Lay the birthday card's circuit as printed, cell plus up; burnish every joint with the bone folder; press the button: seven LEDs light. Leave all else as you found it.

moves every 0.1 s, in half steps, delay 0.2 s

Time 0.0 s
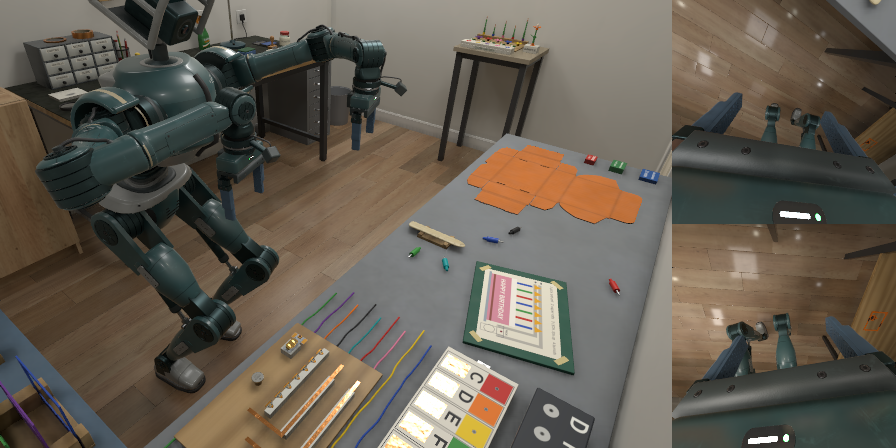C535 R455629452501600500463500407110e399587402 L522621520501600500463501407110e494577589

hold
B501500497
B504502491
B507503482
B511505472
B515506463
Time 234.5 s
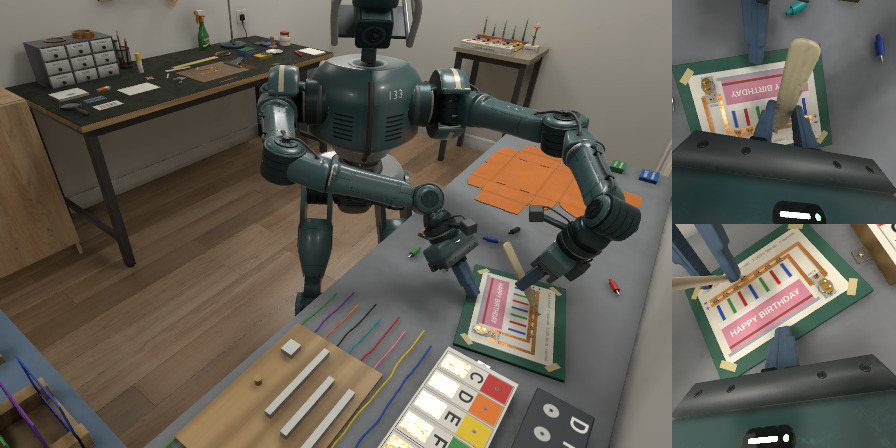C535 R574656411547573450427500432000e475603451 L596645410473592528573500569023e624591467

L484514500486480483500
L486512501487484484500
L490510500491488489500
L494506499494492492500
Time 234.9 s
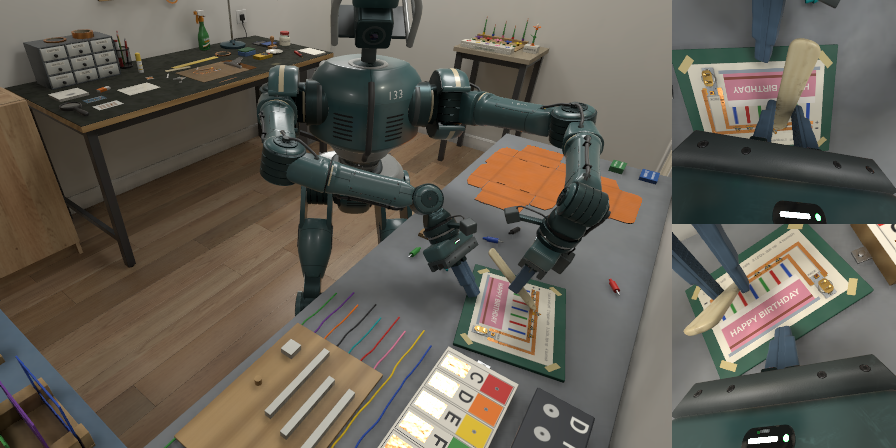C535 R574656411547573450427501432000e475603451 L593648410483598514563500578023e630589472

hold
hold
hold
L500502500
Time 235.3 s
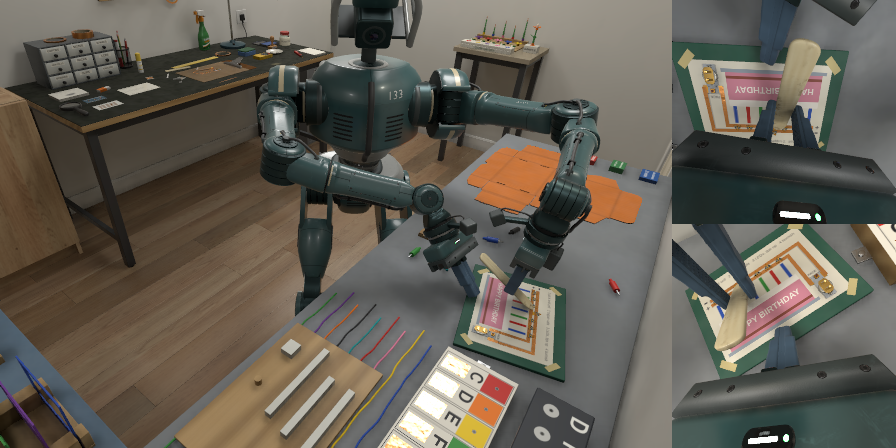C535 R574656411547573450427501432000e475603451 L591649410488599508558501581023e630588473

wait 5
L500502497
L500504497
hold
hold
L502500499
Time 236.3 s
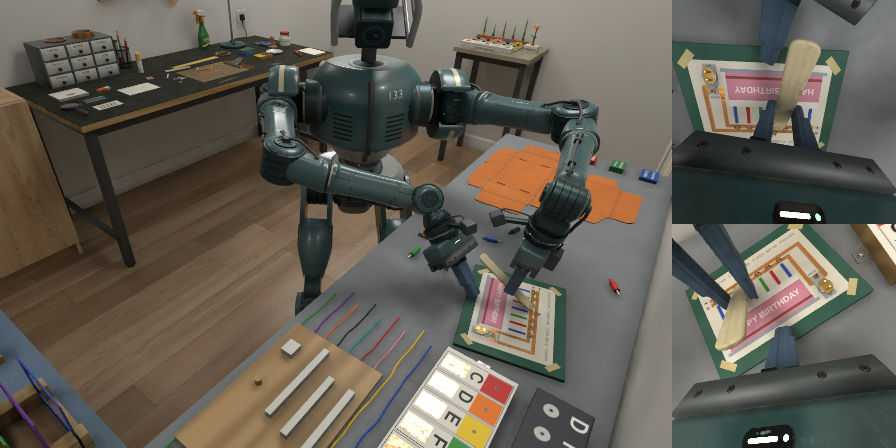C535 R574656411547573450427501432000e475603451 L591649410488599508558500581023e630588472

hold
L502502499
L500506497499498498500
hold
L502506499502500499500
L503504497
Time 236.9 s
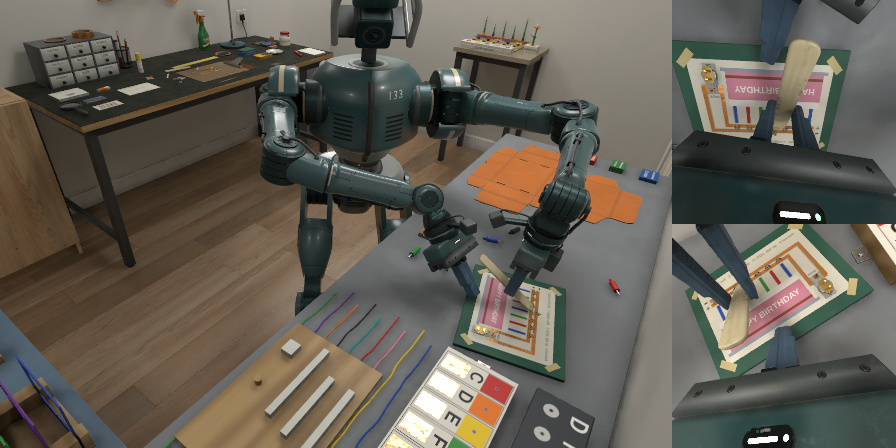C535 R574656411547573450427501432000e475603451 L591650410489599507558501582023e630588473

hold
L503504497
hold
hold
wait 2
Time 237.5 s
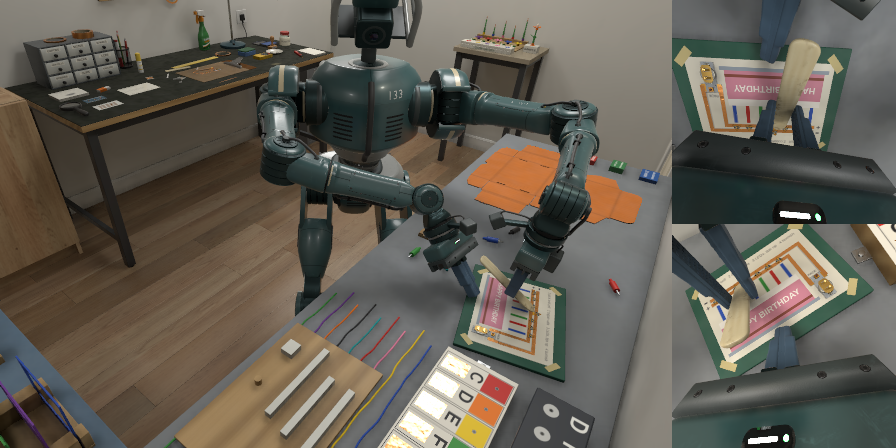C535 R574656411547572450427501432000e475603451 L591650410489599508558500582023e630588472

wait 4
L502500499
L502498499
L500494497
L500494497
L505492493501496502500e496494498
L511492488501488504500e497492500
L512492486501480504500
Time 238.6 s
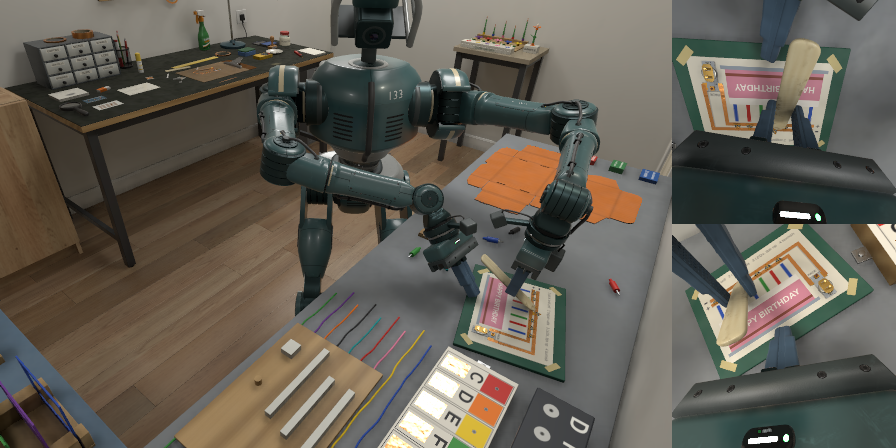C535 R574656411547573450427501432000e475603451 L592649410489599508558500582023e630588472

L512492486503474503500
L507494489501468502500
L501498492500462500500
L497498493499462498500
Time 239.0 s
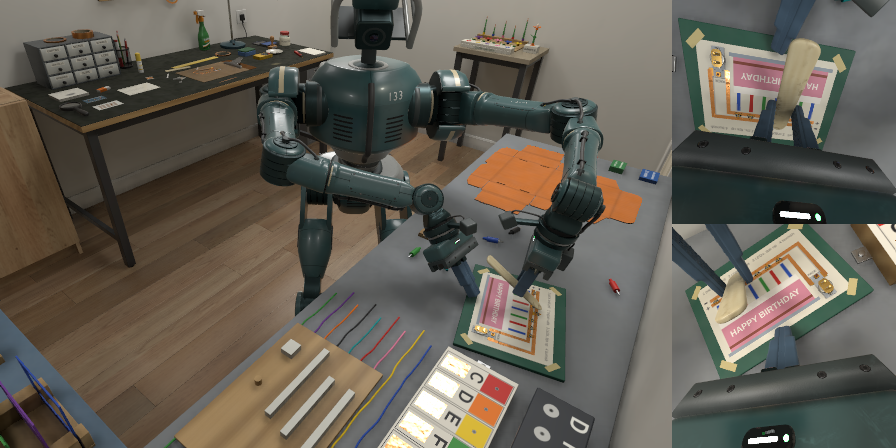C535 R574656411547573450427501432000e475603451 L594647407486599507547500588023e629587472

L497500493500462497500
L498500494500462497500
L498500494500462497500e501488504
L498500494502462499500
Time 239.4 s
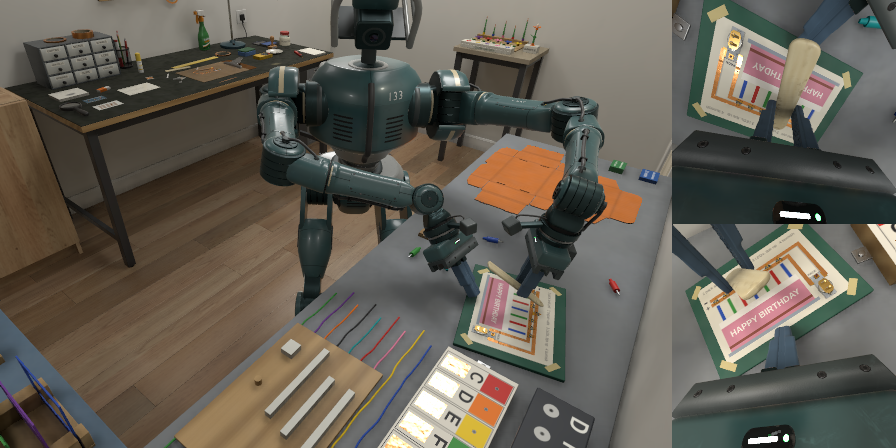C535 R574656411547573450427501432000e475603451 L593646406485599503520500598023e630586473

L498500494502462499500
L499500496502462499500
L501500494502462499500
L502502496504462499500
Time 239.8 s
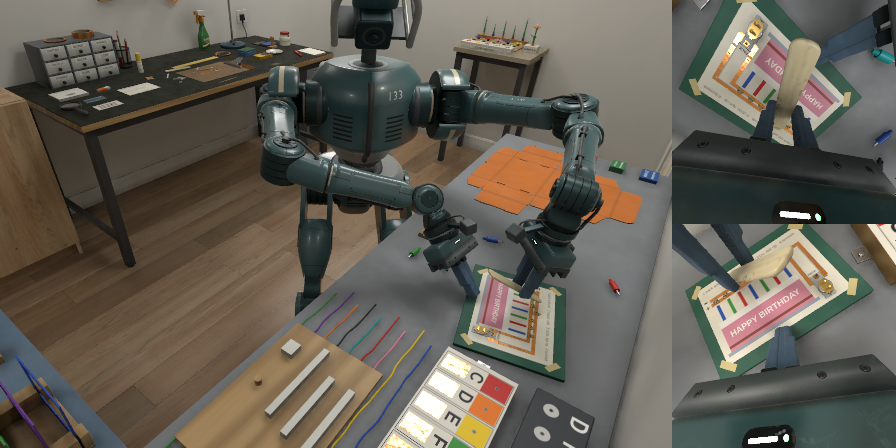C535 R574656411547573450427501432000e475603451 L593646405486599499492500600023e630585473

L502502496507462499500e492492496
L503502497508464501500
L502500496508464501500
L505502496508462501500
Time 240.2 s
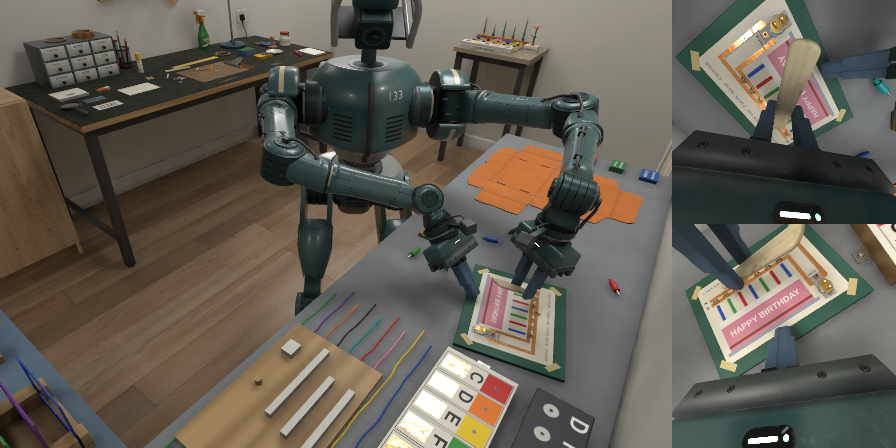C535 R574656411547573450427501432000e475603451 L593646404487599498465497593023e630584473

L505502496507462502500
L505502496507462502500
L503502495507462502500
L502502496507462502500e497494500
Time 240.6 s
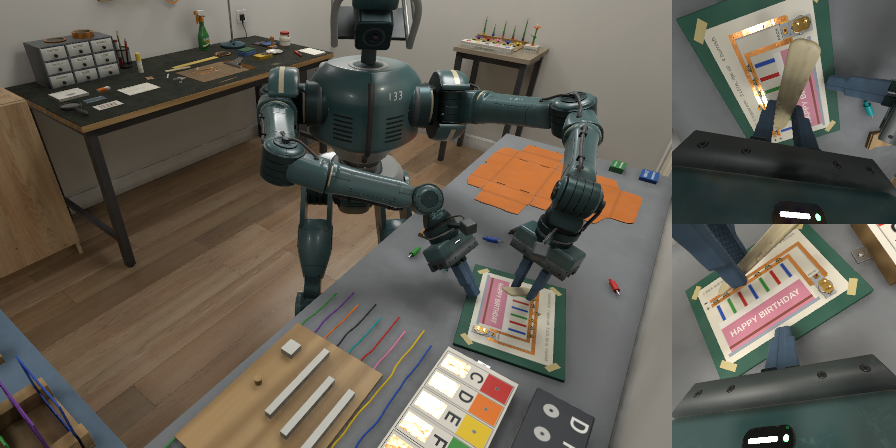C535 R574656411547573450427501432000e475603451 L594646404487599500441492580023e629584472

L503502497505464503500
L503500497505468503500
L503502497505472503500
L502502496503478503500
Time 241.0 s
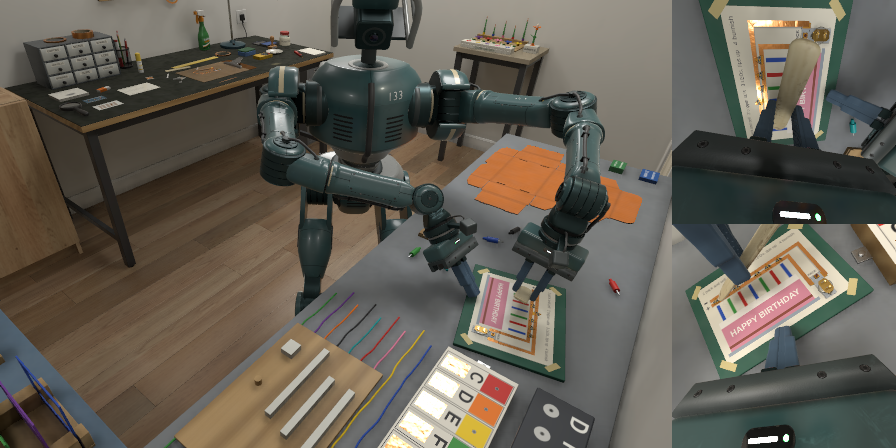C535 R574656411547573450427501432000e475603451 L594646403485599501421487560023e628583472

L503502497501486502500
L502502499501492502500
hold
hold
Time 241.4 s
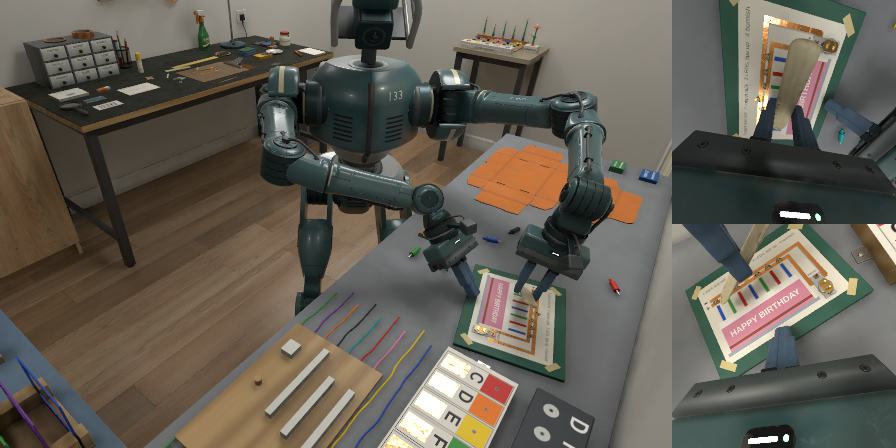C535 R574656411547573450427501432000e475603451 L595646403483598500413485546023e629583472

hold
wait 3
L500500500499506498500
L500500500497512500500
L502498499493520501500
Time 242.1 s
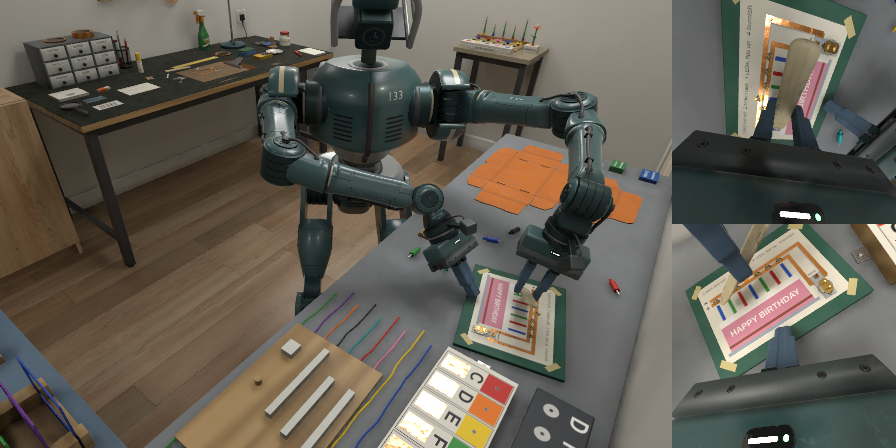C535 R574656411547573450427501432000e475603451 L595646403482598500412484545023e629584472

L502498499491526502500e506494508
L503496500490532500500
L503496500490536500500
L503498500490538503500
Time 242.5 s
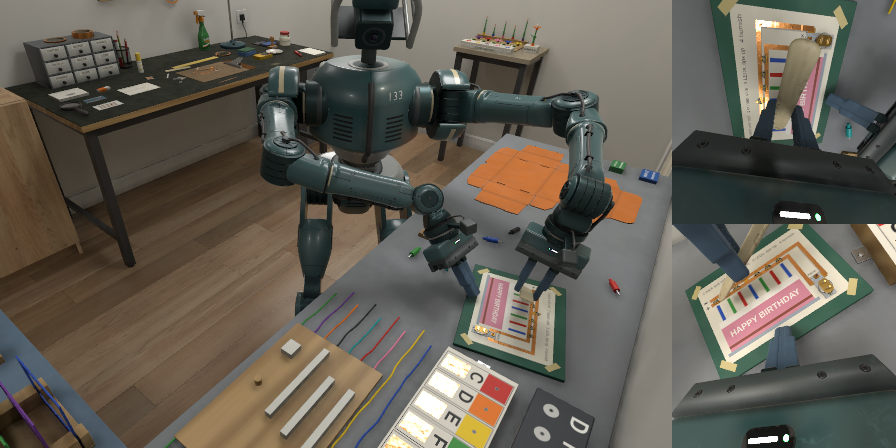C535 R574656411547572450427501432000e475603451 L595646403482598498421487559023e630583473

L503498500488538504500
L500496500488536504500
L500496500489536506500
L502496499489536506500
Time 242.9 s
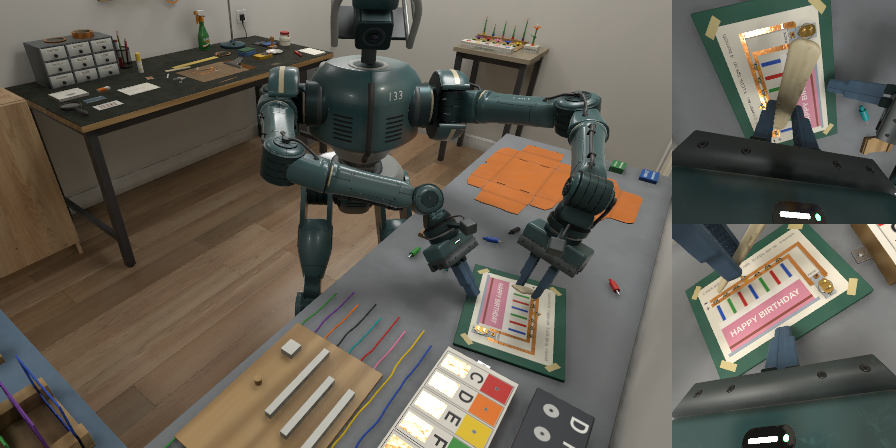C535 R574656411547573450427501432000e475603451 L595645403479598495441491580023e632584475

L503496500489538506500
L503496500492536506500e504506502
L503498500493536508500
L503498500493538508500
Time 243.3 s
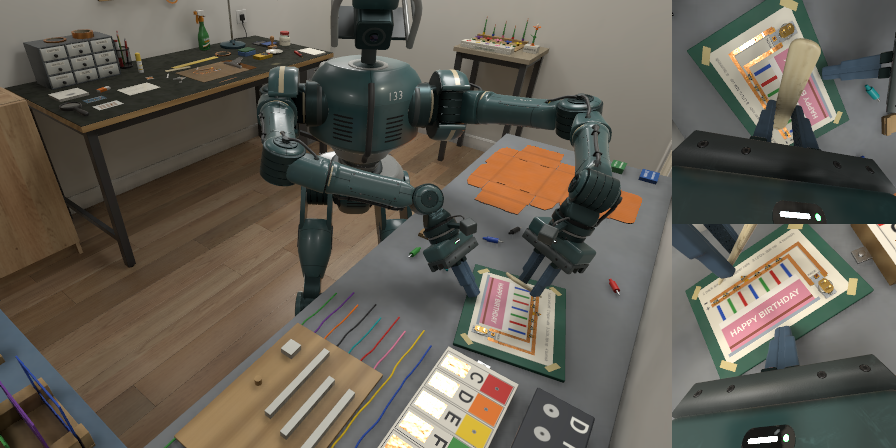C535 R574656411547573450427501432000e475603451 L595643404474596494465496594023e634586477

L501498502493538508500
L503498503495538507500
L503500503497538505500e492500493
L504502505498538504500
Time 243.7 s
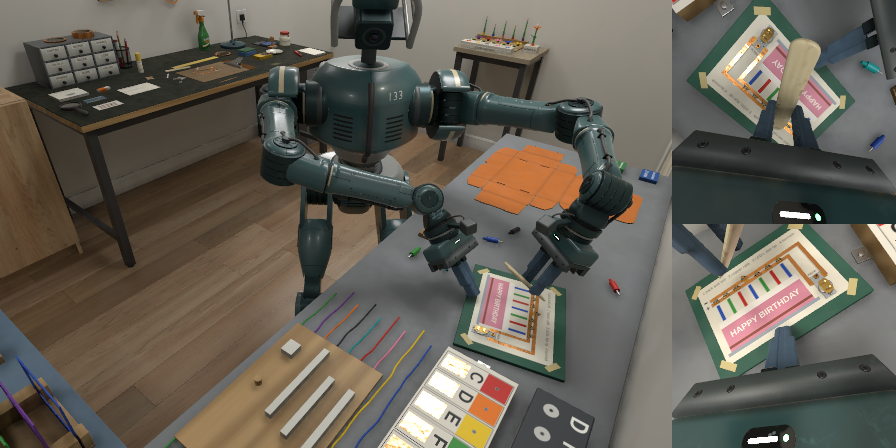C535 R574656411547573450427501432000e475603451 L596643404467594498492499600023e635588477

L505502503500538503500
L505504506501540502500
L505504506501540502500
L505502506501540502500
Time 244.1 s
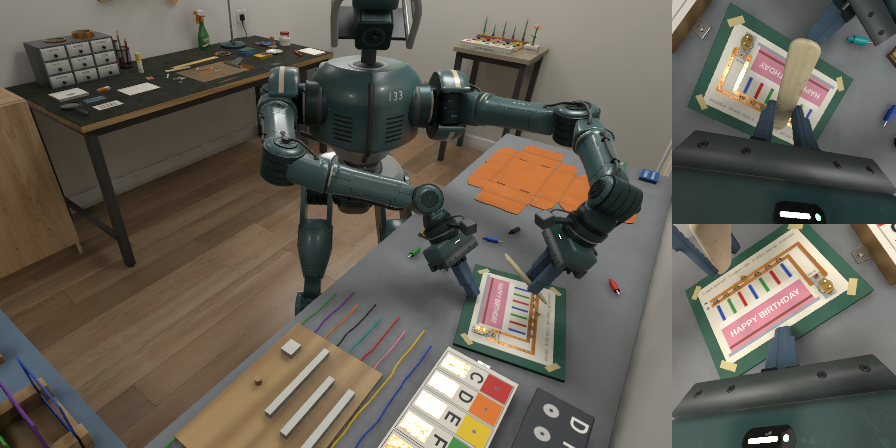C535 R574656411547573450427501432000e475603451 L597643405465593507520500598023e633589475

L505502506501538502500
L505504506501538502500
L505504506501538502500
L505504506501540502500e478498482
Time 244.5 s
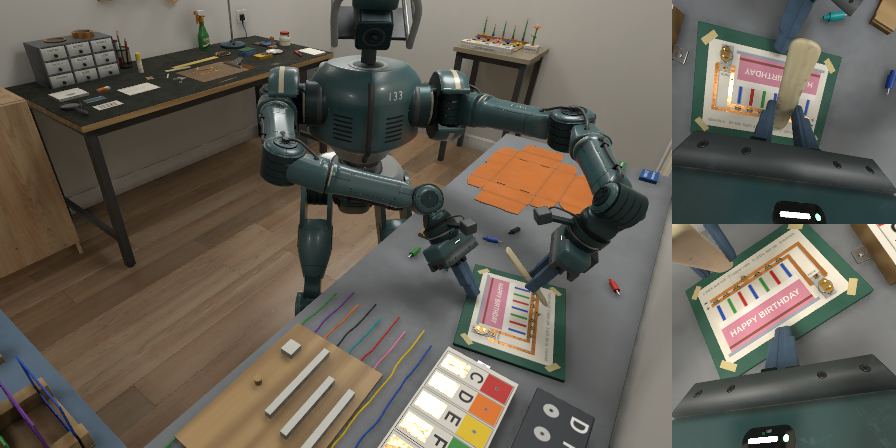C535 R574656411547573450427501432000e475603451 L598643407468593517547500588023e629591471

L504502505501540502500
L502504509500538500500
L499510511499538498500
L494514515496536498500
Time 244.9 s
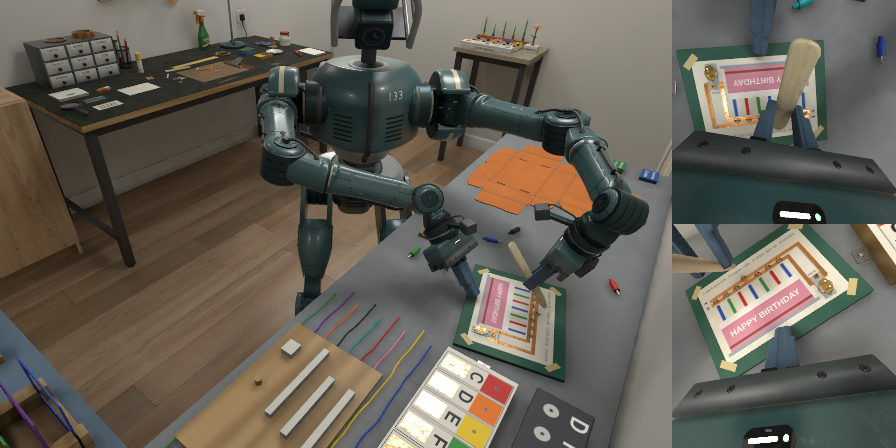C535 R574656411547573450427501432000e475603451 L598643408473593527570500571023e625591468

L490514516496530498500
L493512513496522498500
L496510508499514498500
L500506503499506498500
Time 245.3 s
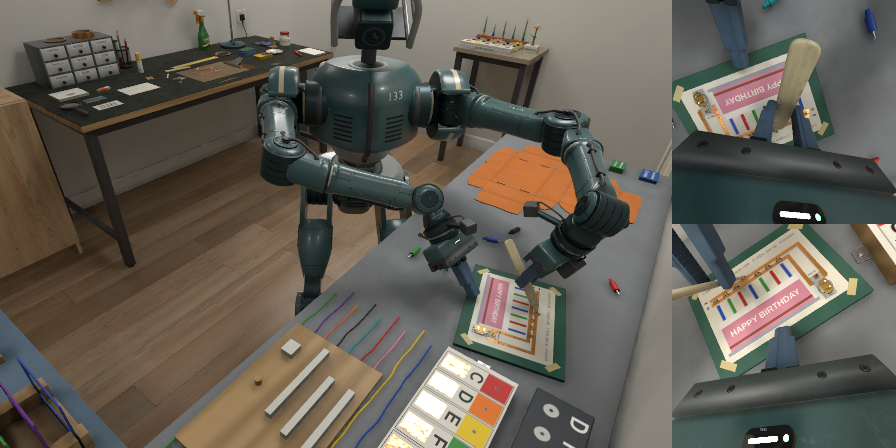C535 R574656411547572450427501432000e475603451 L597646412482594530586500552023e624592467

hold
L500500500
hold
hold
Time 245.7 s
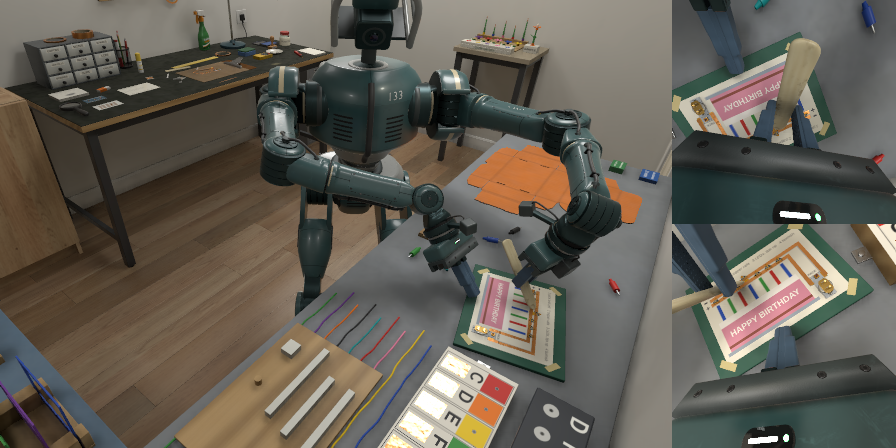C535 R574656411547572450427501432000e475603451 L597647413484594530588500548023e625592468

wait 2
L502504499501500502500
L502506499
L502508499
L500506497
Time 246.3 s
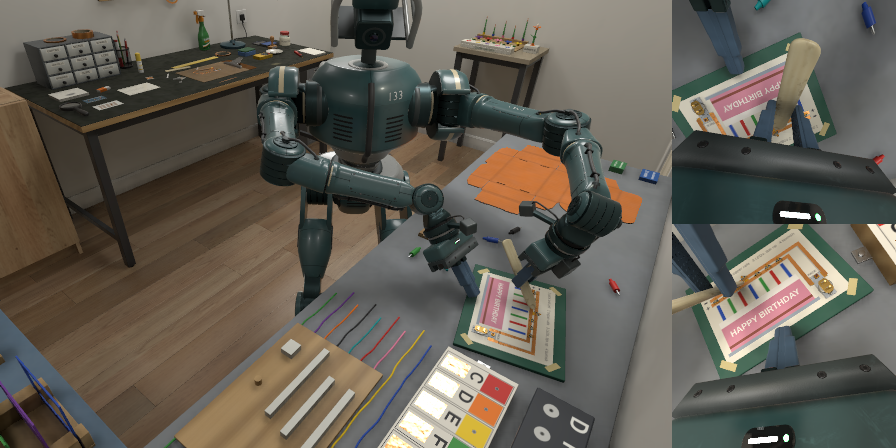C535 R574656411547572450427501432000e475603451 L597647413483594530588500548023e625592468

L502504496
hold
L503502497
hold
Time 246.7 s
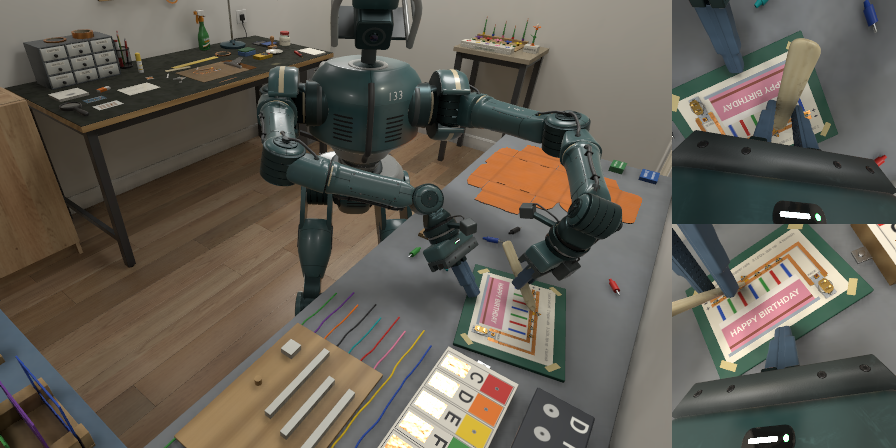C535 R574656411547572450427501432000e475603451 L597648412483594530588500548023e625592468

hold
L500502497
hold
hold
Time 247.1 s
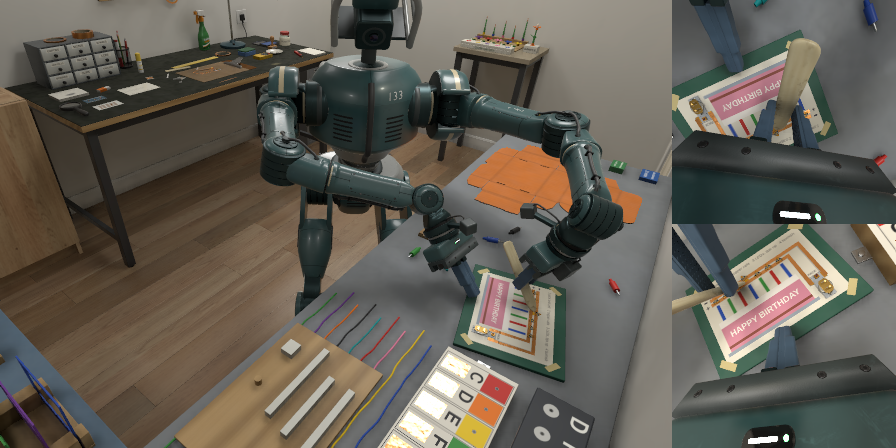C535 R574656411547572450427501432000e475603451 L597648412483594530588500548023e625592468

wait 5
L502502496
L502500496
L502500496500500500500
hold
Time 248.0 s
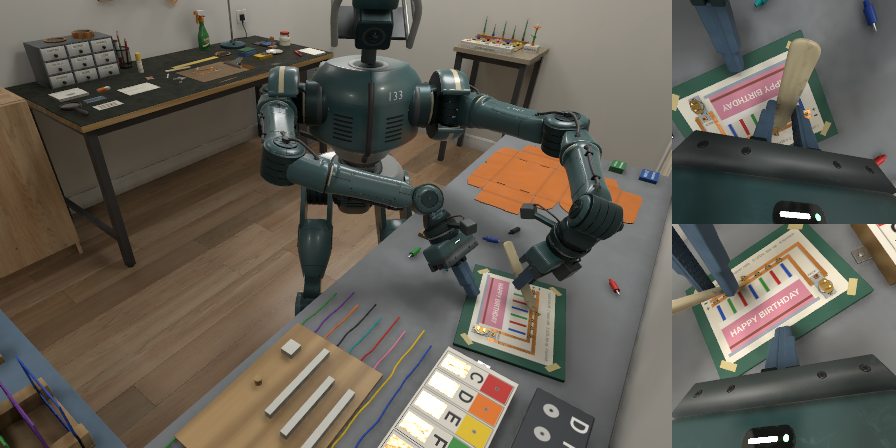C535 R574656411547572450427501432000e475603451 L597648412483594531588500548023e624592467

hold
hold
hold
hold
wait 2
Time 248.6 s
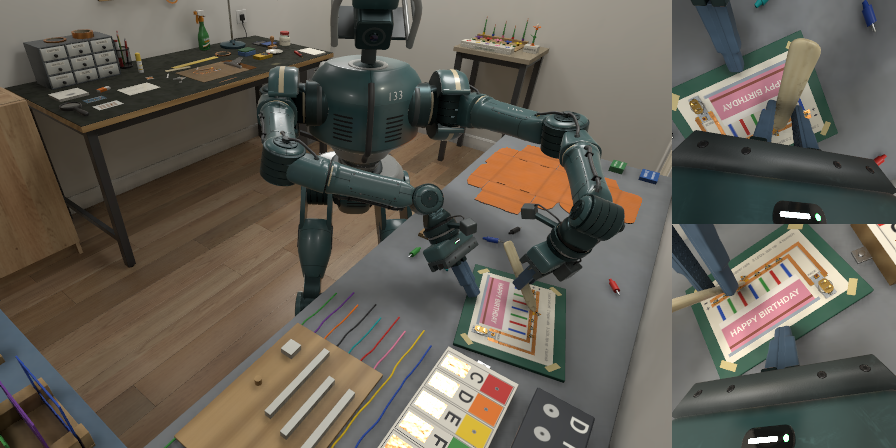C535 R574656411547572450427501432000e475603451 L597647412483594531588500548023e624593467

L502500493
hold
hold
hold
hold
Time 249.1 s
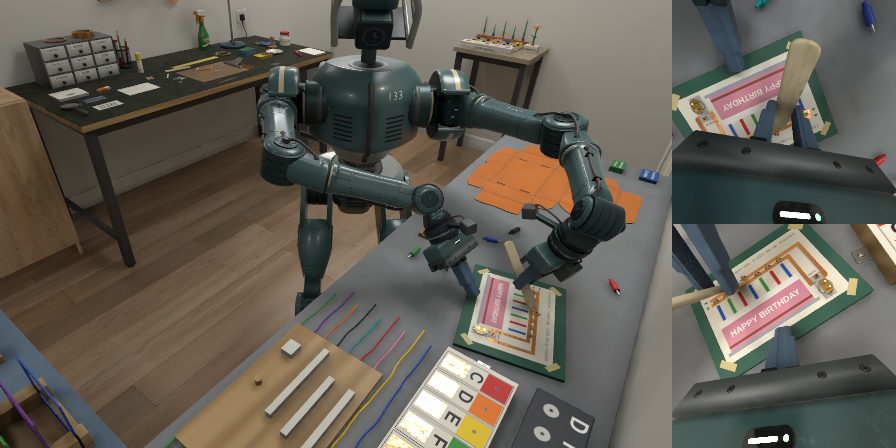C535 R574656411548572450427501432000e475603451 L597647412483593532588500548023e624593467

hold
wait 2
L503500495
hold
L505500493
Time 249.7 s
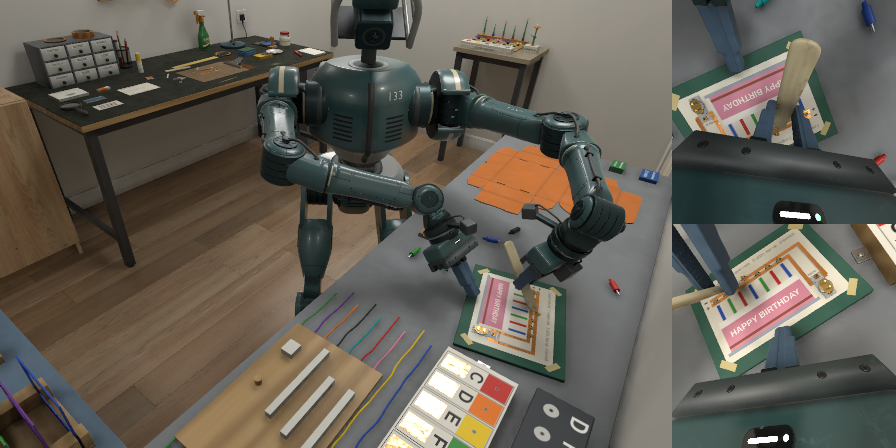C535 R574656411548572450427501432000e475603451 L597647412483593532588500548023e624593467

hold
hold
hold
hold
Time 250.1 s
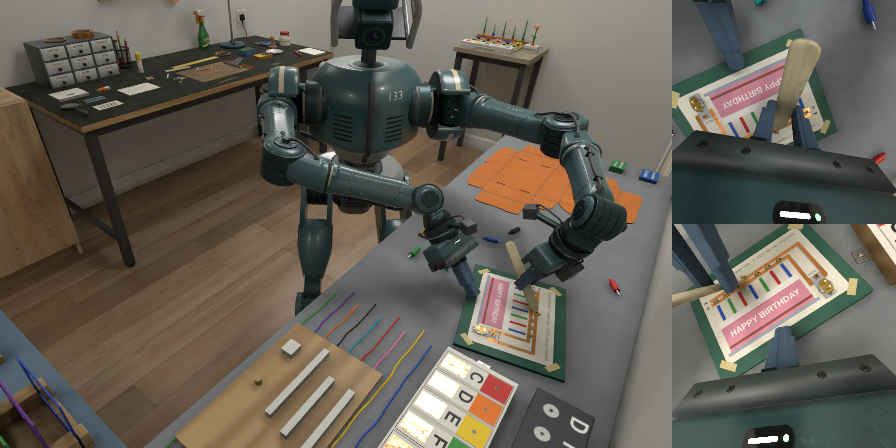C535 R574656411547572450427501432000e475603451 L598647411483594531588500548023e624592467

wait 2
L500498497503500500500
L502496496505500503500
L502494496513500507500
L503490495523500512500
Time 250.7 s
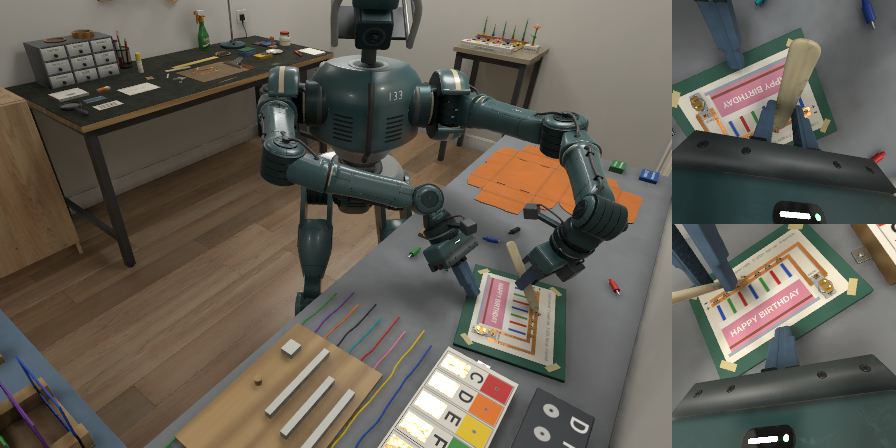C535 R574656411547572450427501432000e475603451 L598647411483593531588500548023e623592467

L502492496522500511500
L500496497516500507500
L500504503515500506500e454500481
L501504502513500507500e443494477
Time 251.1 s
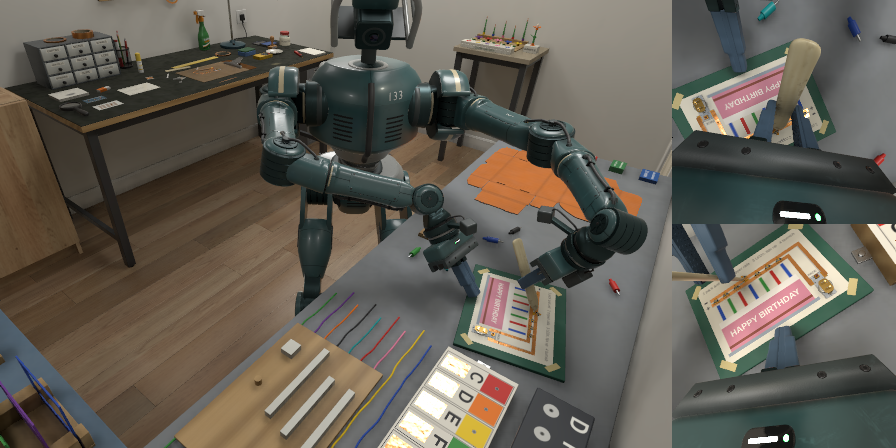C535 R574656411548572450427501432000e475603451 L598645410476587544588500548023e615595461

L502496496507500505500e447490478
L501494494503502503500e456496487
L500496497e475498492
L502498499e490498498
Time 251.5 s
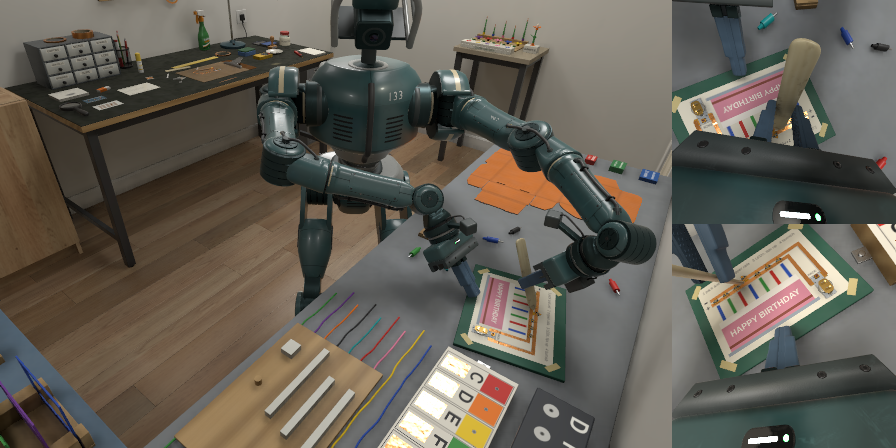C535 R574656411547572450427501432000e475603451 L598645410473582550588500548023e604595457

Le497496500
hold
hold
hold
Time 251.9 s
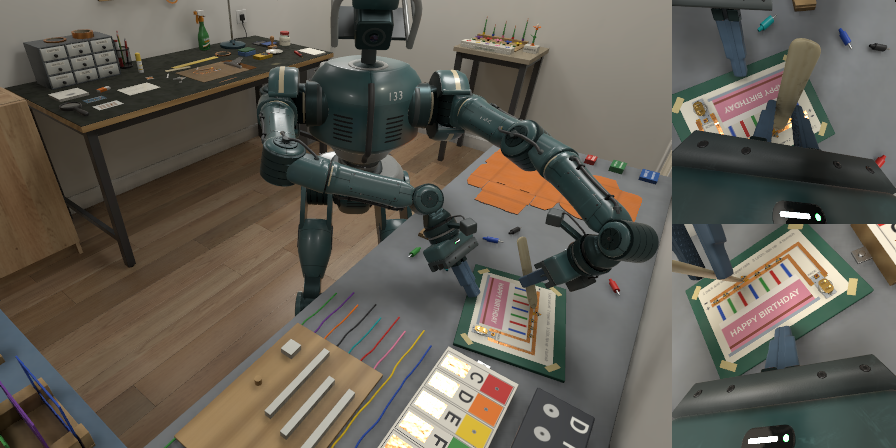C535 R574656411547572450427501432000e475603451 L598644410473582551588500548023e601594456

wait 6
L502504499495498497500
L501508502489498493500
L499508506485498491500e551436528
L497508505484500493500
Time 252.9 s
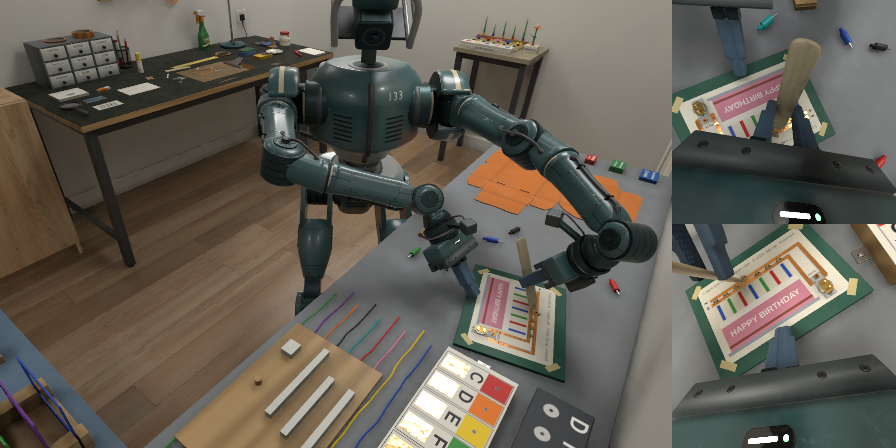C535 R574656411548572450427501432000e475603451 L598645410473583550588500548023e602592457

hold
hold
hold
L500502500500500500500
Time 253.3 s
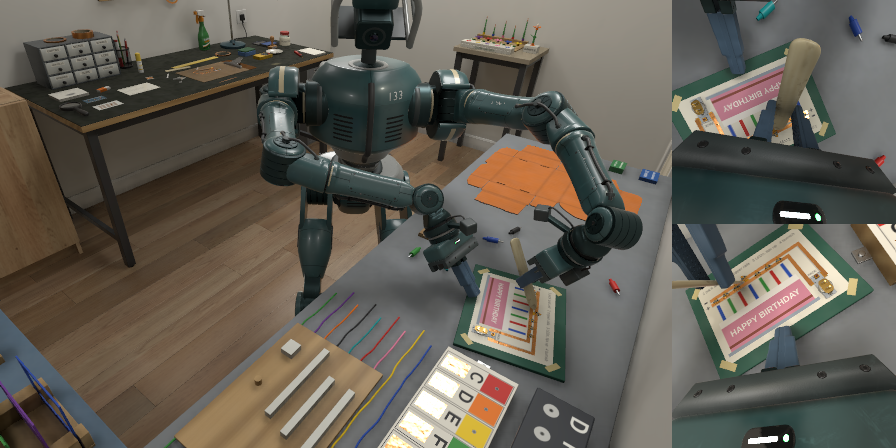C535 R574656411547572450427501432000e475603451 L598646412477588541588500548023e611581462

hold
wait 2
L499504498
L497506500
L498506501e506510498
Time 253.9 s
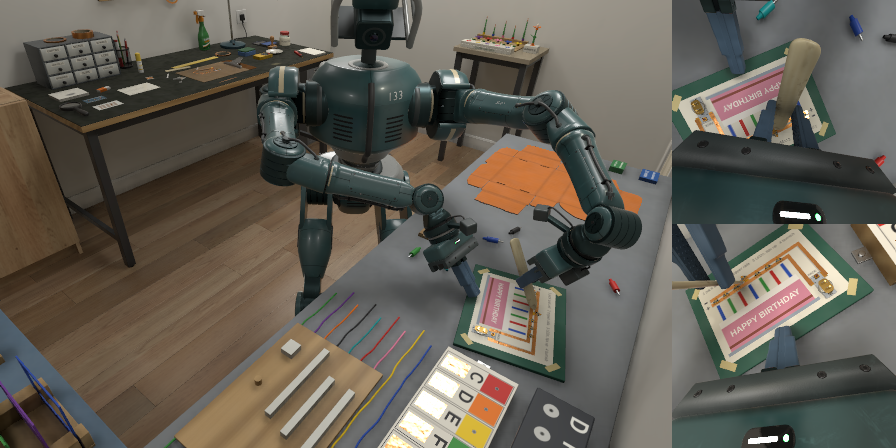C535 R574656411548572450427501432000e475603451 L598646412477588541588500548023e611581462

L502506499501500502500e507514499
Le505512496
L502504496
Le502510496
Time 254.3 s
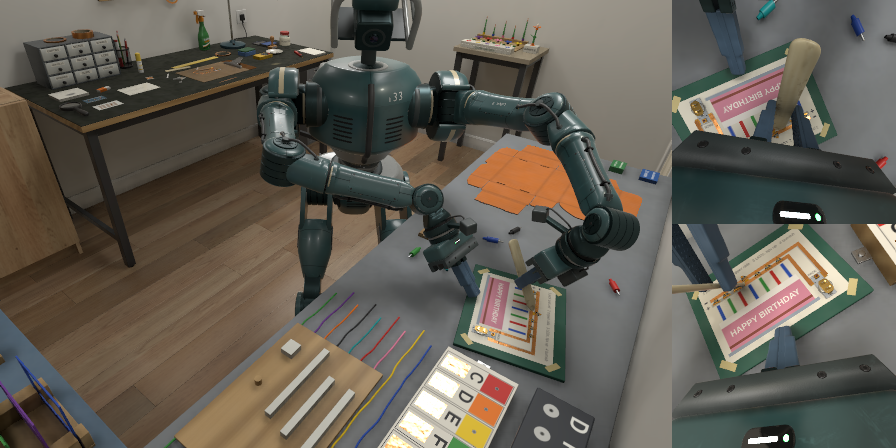C535 R574656411548572450427501432000e475603451 L597646412477588541588501548023e612582462

L502506496
Le504510499
L503506497
Le507512499
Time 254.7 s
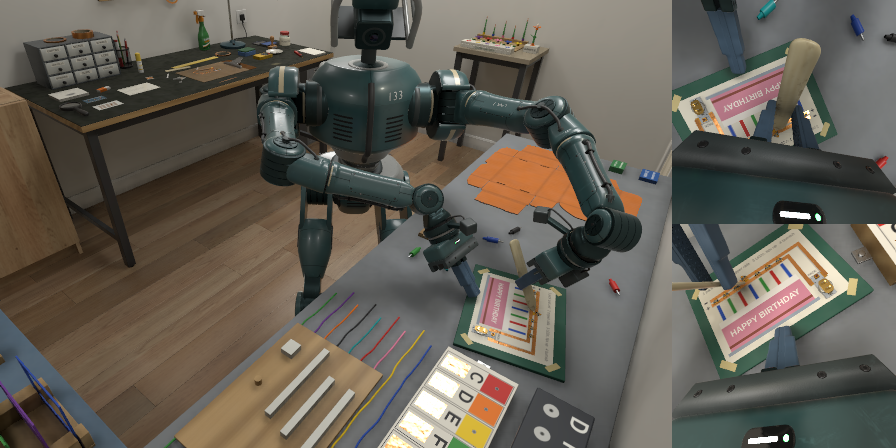C535 R574656411548572450427501432000e475603451 L597646411477588541588501548023e612584462

L502504496
hold
hold
hold
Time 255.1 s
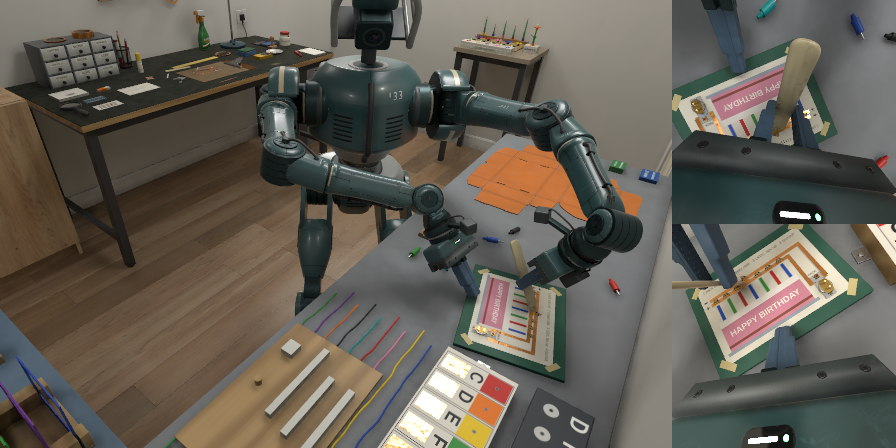C535 R574656411548572450427501432000e475603451 L598646411477588541588501548023e613585462

hold
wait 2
L502504496e504508502
L502506499496500498500e515502506
L502508499491500495500e524492514
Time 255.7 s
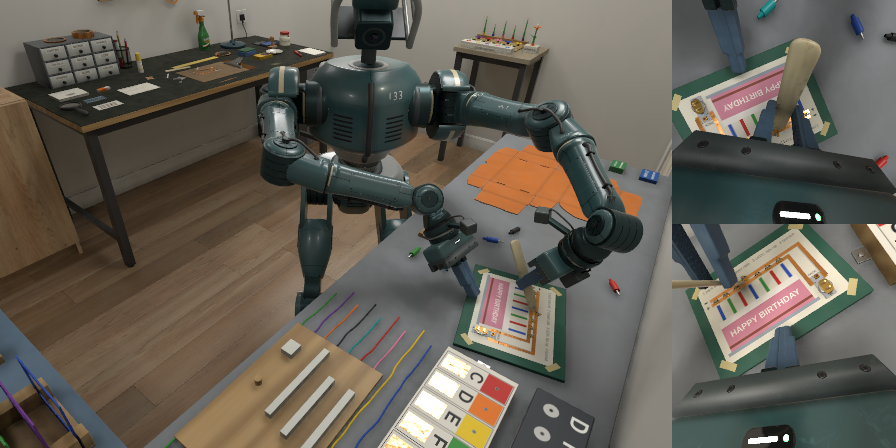C535 R574656411548572450427501432000e475603451 L598646411477588541588500548023e613585462

L500510500488500492500e528486519
L500510500487500493500e529486520
L501510502487500493500e529488520
L501510502487500493500e528492519
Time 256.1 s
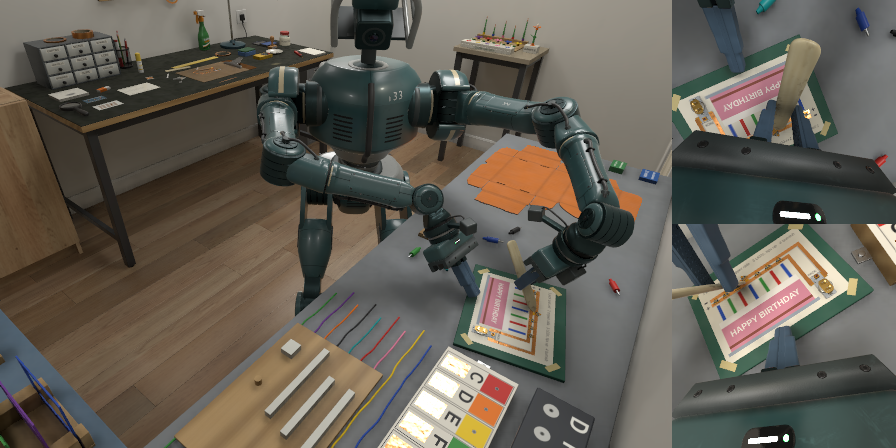C535 R574656411548572450427501432000e475603451 L597647412481591536588500548023e617584464

L500510500487498493500e526492520
L500510500488498494500e522496515
L502508499492500496500
hold
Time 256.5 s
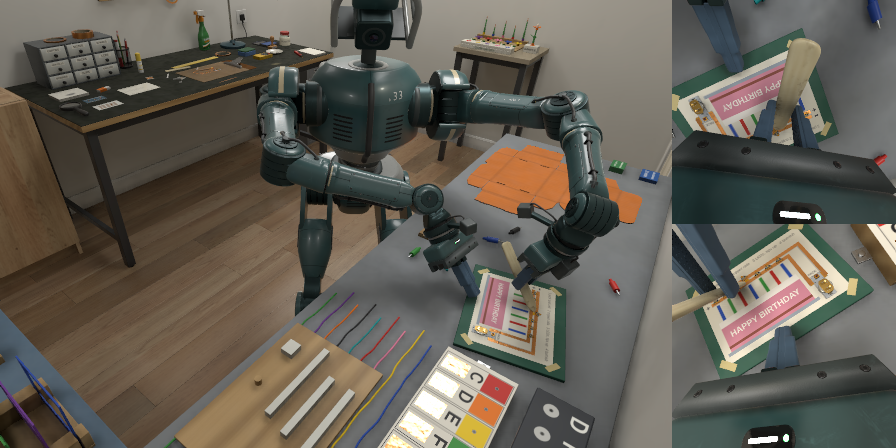C535 R574656411548572450427501432000e475603451 L597648412485595527588500548023e622582468

hold
hold
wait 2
L502504496497500497500e504506502
L503506497493500495500e512508506
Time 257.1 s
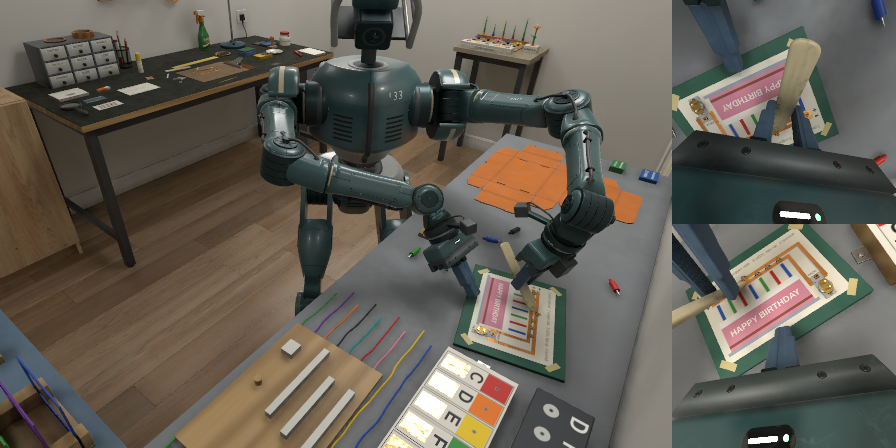C535 R574656411548572450427501432000e475603451 L596648413486596525588501548023e624582469

L502508499489500493500e517502512
L502510499487498493500
L502510499487498493500
L504510499487500493500
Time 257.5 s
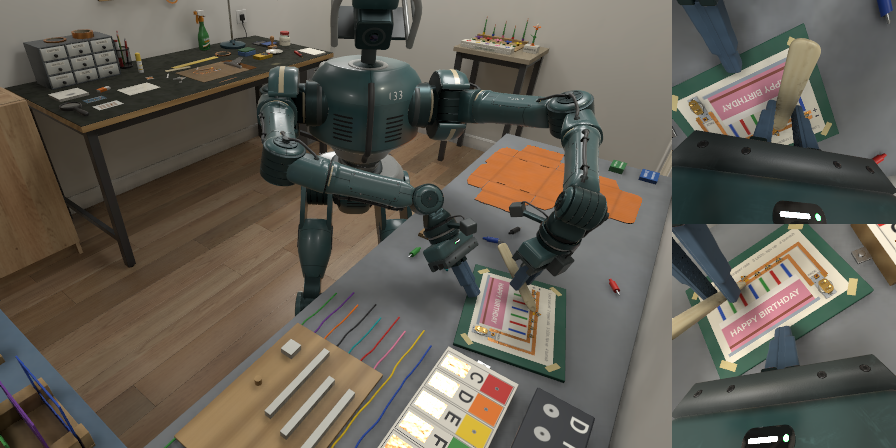C535 R574656411548572450427501432000e475603451 L596649413489597520588500548023e626583471

L504510499487500493500
L503510497488500492500
L503510497488500492500
L503510497488500494500
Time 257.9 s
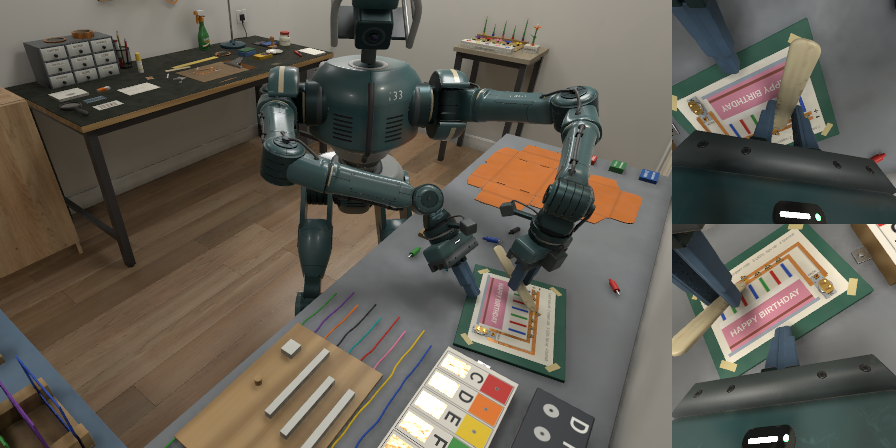C535 R574656411548572450427501432000e475603451 L596650414494599511588500548023e629581474

L503508497489498496500
hold
L505504496497500497500
L505504496
